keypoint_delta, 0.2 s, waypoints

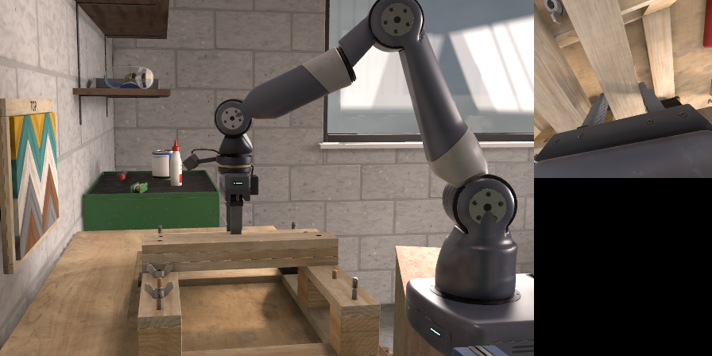R -62 254 1150, -1 100 1, -17 -1 99, 57. Base. Camera 403, 0 13 99, 100 -1 0

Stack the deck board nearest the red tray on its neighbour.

R501500501501501487497501511 B500500500
